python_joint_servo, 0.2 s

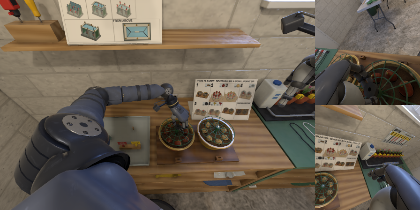R joints 98 20 -70 97 -116 102 -111, 553 -26 539, 0 0 -100, 100 0 0, 96, tips 15 -12 123, 21 106 124, 4 106 125, -13 107 122, -28 104 102. L joints 40 55 -55 93 97 -63 -65, 476 240 173, 0 -1 -100, -9 100 -1, 25, tips 16 -26 124, 24 -67 125, 6 -64 125, -10 -43 56, -22 -42 51. Torso joints 924. Base. Head 43 47. Camera 107 55 775, 50 46 -74, 68 -73 0
right.servo_j([1.711, 0.353, -1.215, 1.698, -2.029, 1.776, -1.931])
right.gripper.move(0.096)
right.move_thumb(0.015, -0.012, 0.123)
right.move_index(0.021, 0.106, 0.124)
right.move_middle(0.004, 0.106, 0.125)
right.move_ring(-0.013, 0.107, 0.122)
right.move_little(-0.028, 0.104, 0.102)
left.servo_j([0.696, 0.964, -0.961, 1.615, 1.696, -1.096, -1.132])
left.gripper.move(0.025)
left.move_thumb(0.016, -0.026, 0.124)
left.move_index(0.024, -0.067, 0.125)
left.move_middle(0.006, -0.064, 0.125)
left.move_ring(-0.010, -0.043, 0.056)
left.move_little(-0.022, -0.042, 0.051)
torso.move(0.924)
base.move(0.000, 0.000, 0.000)
head.move(0.753, 0.826)

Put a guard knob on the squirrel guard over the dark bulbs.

right.servo_j([1.711, 0.354, -1.214, 1.700, -2.027, 1.777, -1.930])
left.servo_j([0.742, 0.908, -0.971, 1.532, 1.747, -1.245, -1.327])
left.gripper.move(0.010)
left.move_thumb(0.016, -0.038, 0.121)
left.move_index(0.023, -0.060, 0.123)
left.move_middle(0.006, -0.061, 0.123)
